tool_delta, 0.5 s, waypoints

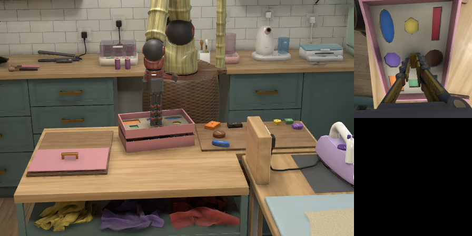R -90 740 2040, 0 100 1, 25 1 -97, 14. Camera 829, 0 34 94, 100 1 0

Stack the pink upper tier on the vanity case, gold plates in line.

R499499511500500500494
